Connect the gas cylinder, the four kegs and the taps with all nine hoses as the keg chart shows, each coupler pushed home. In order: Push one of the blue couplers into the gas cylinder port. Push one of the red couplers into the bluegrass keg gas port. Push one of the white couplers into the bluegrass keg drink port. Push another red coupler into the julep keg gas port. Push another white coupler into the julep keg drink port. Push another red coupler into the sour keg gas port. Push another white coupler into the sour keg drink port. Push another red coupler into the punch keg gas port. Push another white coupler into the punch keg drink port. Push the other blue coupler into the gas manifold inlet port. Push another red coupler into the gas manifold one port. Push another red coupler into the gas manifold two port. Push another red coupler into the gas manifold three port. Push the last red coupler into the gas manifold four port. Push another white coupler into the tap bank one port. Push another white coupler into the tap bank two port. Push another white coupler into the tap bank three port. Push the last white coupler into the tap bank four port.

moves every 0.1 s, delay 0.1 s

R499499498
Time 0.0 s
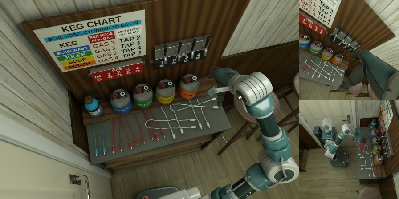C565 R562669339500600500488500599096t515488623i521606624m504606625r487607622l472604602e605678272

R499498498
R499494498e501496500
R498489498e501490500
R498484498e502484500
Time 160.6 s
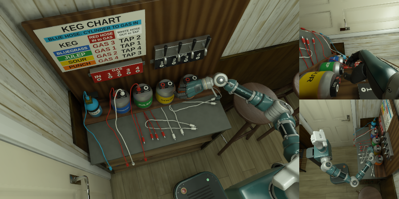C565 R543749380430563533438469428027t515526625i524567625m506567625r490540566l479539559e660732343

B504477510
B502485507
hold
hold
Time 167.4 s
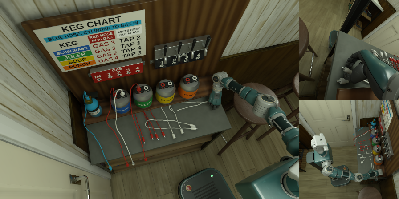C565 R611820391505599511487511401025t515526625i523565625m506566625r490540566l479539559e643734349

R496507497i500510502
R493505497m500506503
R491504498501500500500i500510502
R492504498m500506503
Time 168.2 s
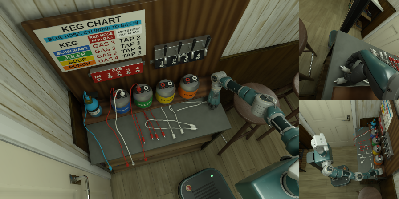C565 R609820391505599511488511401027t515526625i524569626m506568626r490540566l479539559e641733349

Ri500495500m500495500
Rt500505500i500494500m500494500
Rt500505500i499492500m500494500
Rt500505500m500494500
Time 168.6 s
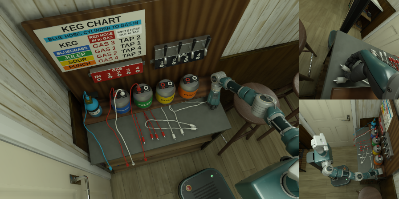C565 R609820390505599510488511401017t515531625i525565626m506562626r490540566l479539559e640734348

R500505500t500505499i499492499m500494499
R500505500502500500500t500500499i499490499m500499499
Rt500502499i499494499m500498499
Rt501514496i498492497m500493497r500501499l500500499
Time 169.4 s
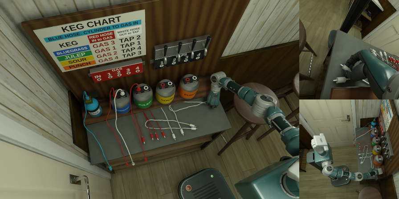C565 R609820391505599511488512401009t515534624i523559626m507558625r490540563l479539557e641734348

Rt504528488l500500498
Rr500500497l500500498
Rr500500497l500500498
hold
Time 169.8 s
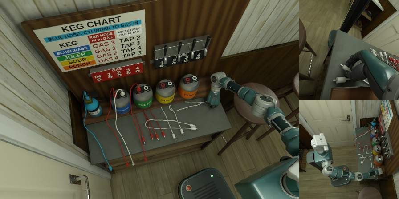C565 R609820391505599511488512401009t515535624i524559626m507558625r490540559l479540554e641734348

Rr500501498l500501498
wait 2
Rt502519493i499490497m499490496
Rt500505499i500498499m500498499
Rt500499500i500501500m500501500l500500501
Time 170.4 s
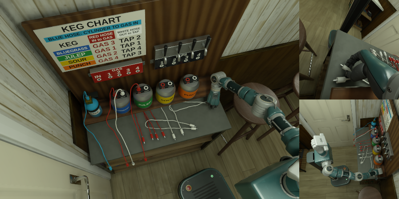C565 R609820391505599511488512401010t515534624i524559626m507559625r490541558l479541552e641734348

Rt500499500i499502500m500501500
R501503499t500499499i500502500m500502500
Rt500498499i500503500m500503500
Rt500496500i500506500m500506500r500500502l500500501
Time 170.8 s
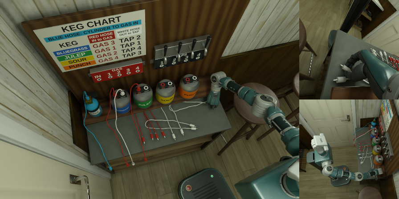C565 R609820391505599511488512401014t515531624i523561625m507560625r490541558l478541553e641734348

Rm499506500r500499504l500500502
Rt500498501i500506501m499506501
Rm499505501l501498503
Rt501501500i501506502m500505502r500500502l501498503
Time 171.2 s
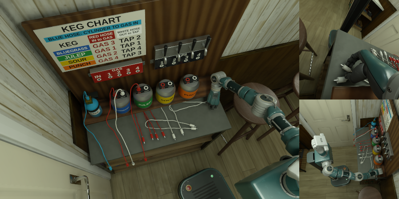C565 R609820391505599511488512401020t514528625i523563624m506564624r490540561l478540555e641734348

R501502497r500500502l501499504
R502502497i501506502r500500502
R503502496i501507502r500500502
Rm500504502r500500502l500500501
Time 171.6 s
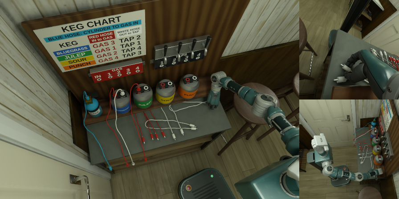C565 R609820391505599512488512402020t515529624i523563625m506565625r490540564l479539559e642734349

R503502497i502507502
Rr500501501
R502503497i502507501
hold
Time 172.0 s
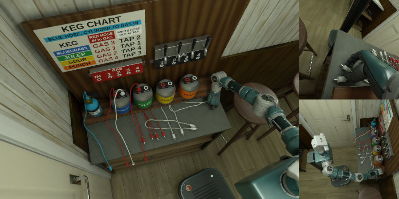C565 R609820391504599512488512402021t515529624i524564625m506566625r490540565l479539560e643734349

Rt500504500i501498501m501498501
Rt500505500i500496500m501496500
Ri500495500m500495500
Rt500504500i500494500m500495500
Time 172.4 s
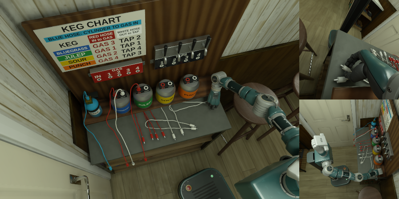C565 R609820391504599511488512401015t515532624i524562626m507563625r490541566l479539560e643734348

Rt500499500i500499500m500495500
Rm500495500
Rt501510497i499496498m500497498
Rt502522493i498491497m499494497r500500497l500500498
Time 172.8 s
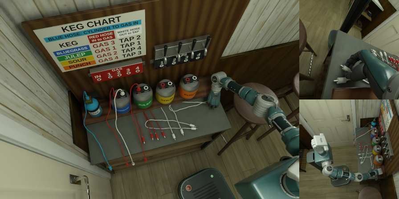C565 R609820391505599511488512401013t515531625i524560625m506558625r490541566l479539560e643734348

Rt503531487i498486495m499490494l501500497
Ri498486495m499489494
Rt503528488r499500497l501501497
Rm500488494
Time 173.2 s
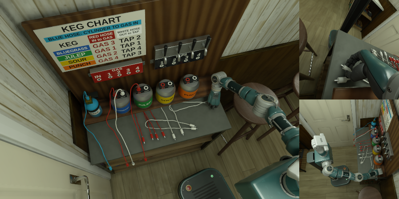C565 R609820391505599512488512402010t515534624i524559625m506559625r491540563l479539557e643734349

R502503498r500500497l500500498
Rr500501497l500500498
hold
Rr500501497l500501498
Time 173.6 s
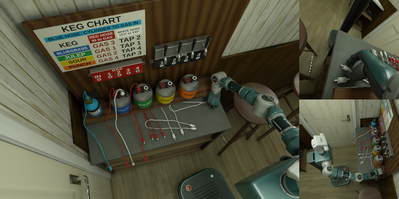C565 R609820391505599512488512402010t515534624i524559625m507559625r490541559l479540554e643734349

hold
hold
R501493498r499501499l500501499
R500482498500499500500
R498468496500496502500
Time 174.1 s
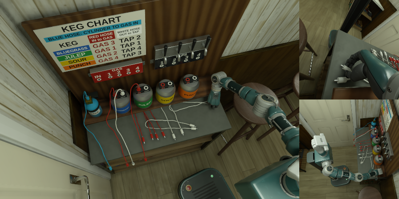C565 R610817391505599512488512401010t515534624i524559625m508559625r490542557l478541552e646733349

R495461493500493504500
R492459490501490506500
R489462489501488508500
R491466490500489512500
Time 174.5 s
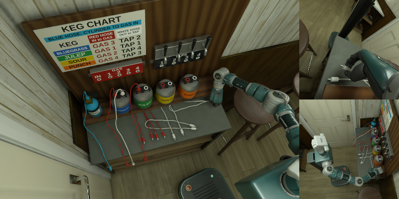C565 R607804388497599513498513401010t515534624i524559625m508559625r490542557l478541552e658727351

R494470493500492516500
R499475495499496519500
R501479496499499520500
R502481496499500521500
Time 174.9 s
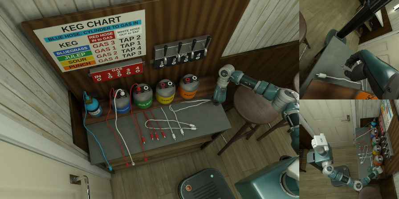C565 R604791386470595512504514401010t515534624i524559625m508559625r490542557l478541552e670725350

R502483497499501521500t504528488r500501499l500501499
R503485498499502520500
R503486498499502520500
R503486498498502520500
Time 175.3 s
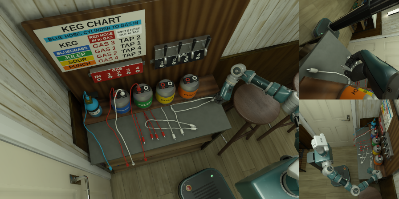C565 R604784385445582512498513401010t515534624i524559625m508559625r490543556l478542551e681727345

R503486498498503520500
R501483497499503520500
R499478496499503520500
R495471495499503518500
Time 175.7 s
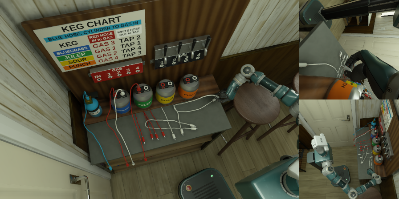C565 R604776385424564514491510401010t515534624i524559625m508559625r490543556l478542551e688728340

R491466494500503516500
R488463493501503513500
R487463491501503510500t505528488
R486462491501503508500
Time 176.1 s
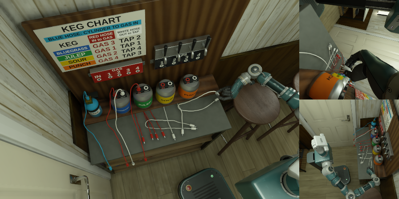C565 R600761383414549518485509402010t515534624i524559625m508559625r490543556l478542551e693727337

R485462491501502506500
R484462492501501505500
R484462492501501504500
R483462492501502503500
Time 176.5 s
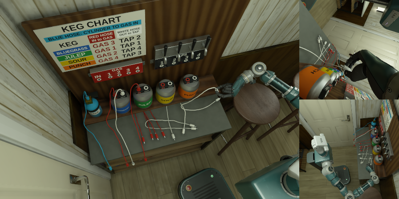C565 R594748381412542520482509402010t516534624i524559625m508559625r490543556l478542551e695725338

R484462491501502502500
R483462491
R483463491501501501500
R482463491502501501500
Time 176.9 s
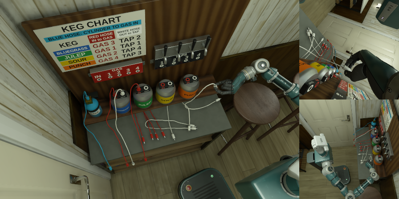C565 R587732378411540523479510403010t516534624i524559625m508559625r490543556l478542551e693721341

R483462491502501500500
R483462491501501500500
R482462491501502500500
R482462490501502499500
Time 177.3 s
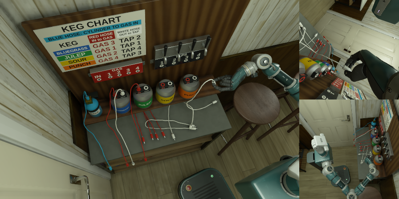C565 R579715375412540526477512403010t516534624i524559625m508559625r490543556l478542551e689716345

R482462490502501499500
R482463490502501499500
R482463491502501498500
R482463491502501498500
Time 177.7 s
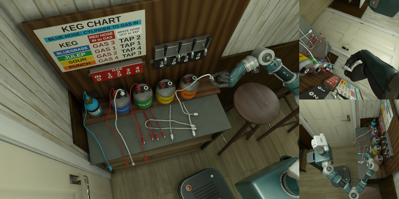C565 R573702372413541528476515404010t516534624i524559625m508559625r490543556l478542551e682709351

R482463491502501498500
R481463490501501498500
R481462490501501497500
R481462490502502497500
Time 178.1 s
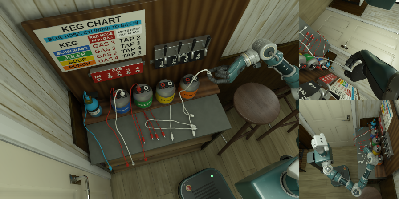C565 R564685369415544530475518405010t516534624i524559625m508559625r490543556l478542551e672700356

R482463491502502497500t506528488i497487495m498487493
R482464491502501497500
R484468492
R489479494501501499500
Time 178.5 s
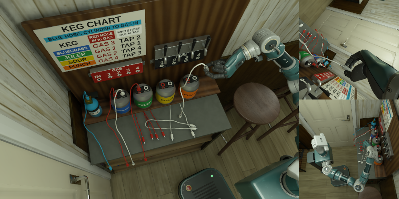C565 R558672367418547533474521406010t516534624i524559625m507559625r490543556l478542551e662689359

hold
hold
hold
hold
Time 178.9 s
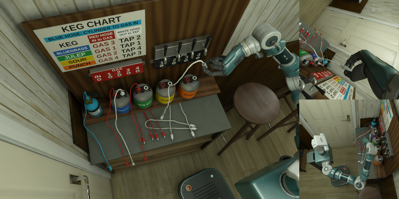C565 R557669366418547534473521406010t517534624i524559625m507558624r490543556l478542551e661687359

hold
hold
hold
hold
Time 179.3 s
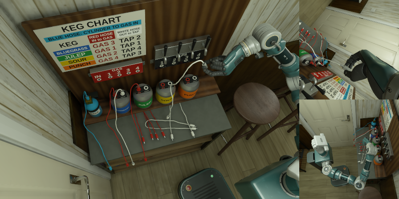C565 R556669366418547534473521406010t517534624i524559625m507558624r490543556l478542551e661687359

Rt504528488m498488494
hold
hold
hold
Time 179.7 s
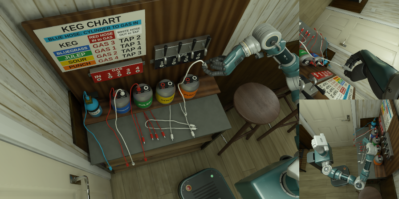C565 R557669366418547534473521406010t516534624i524559625m505558625r490543556l478542551e661687359

hold
hold
hold
hold
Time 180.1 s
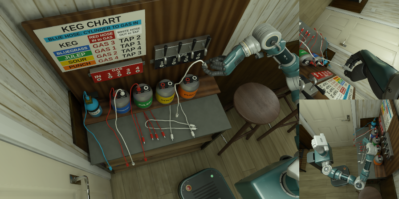C565 R557669366418547534473521406010t516534624i524559625m505558625r490543556l478542551e661687359

hold
hold
Rt503528488m500489495
hold
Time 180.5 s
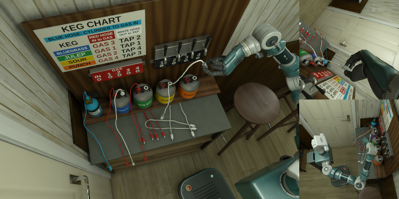C565 R557669366418547534473521406010t516534624i524559625m505558625r490543556l478542551e661687359

hold
hold
hold
hold
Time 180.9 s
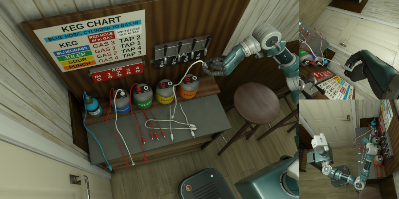C565 R557669366418547534473521406010t515535624i524559625m506559625r490543556l478542551e661687359

hold
hold
hold
hold
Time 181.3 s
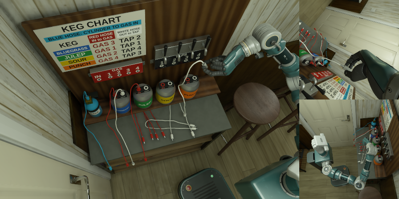C565 R557669366418547534473521406010t515535624i524559625m506559625r490543556l478542551e661687359

hold
hold
hold
hold
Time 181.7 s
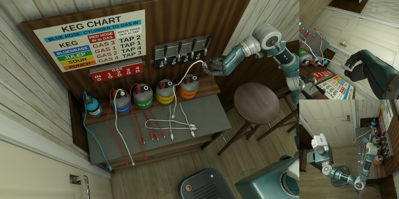C565 R557669366418547534473521406010t515535624i524559625m506559625r490543556l478542551e661687359

B499505498
B499513495
B498525492
R496499495 B497535489
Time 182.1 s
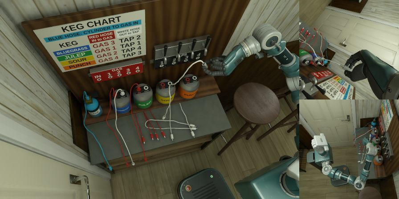C565 R556669365419547534472521406010t515535624i524559625m506559625r490543556l478542551e658687356

R496500496500500499500 B495545485
B494553482
B494559479
B494564478
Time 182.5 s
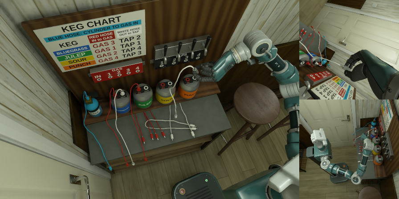C565 R543669358420547538469521407010t515535624i524559625m506559625r490543556l478542551e645687344

B494567477
B494569476
B494569476
B494568477
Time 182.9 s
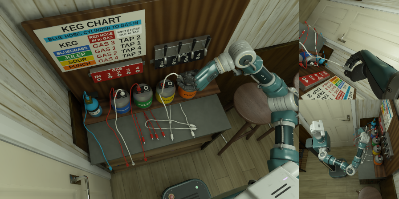C565 R527669349423548543462521410010t515535624i524559625m506559625r490543556l478542551e627687328

B494564478
B495558480
B495551482
B496544485
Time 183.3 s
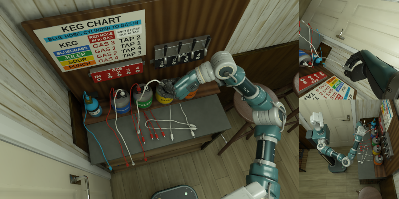C565 R510669342426548548457521412010t515535624i524559625m506559625r490543556l478542551e611687315

B497535488
R500499498 B498525491
B498513495
hold
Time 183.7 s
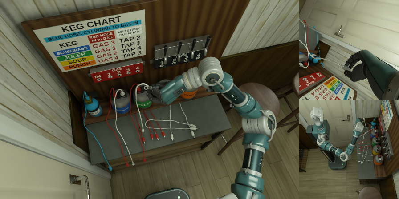C565 R501669339428548550454521414010t515535624i524559625m506559625r490543556l478542551e603687310

hold
hold
hold
hold
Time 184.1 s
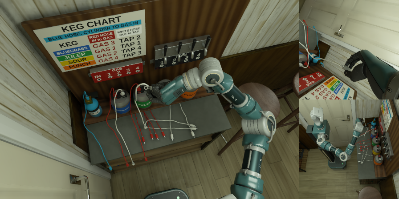C565 R503669339428547550454521414010t515535624i524559625m506559625r490543556l478542551e603687310

R497499498
R502499496501499500500t503526489
R510499486502496502500
R518499475504493503500t502524490i498488496m500489495
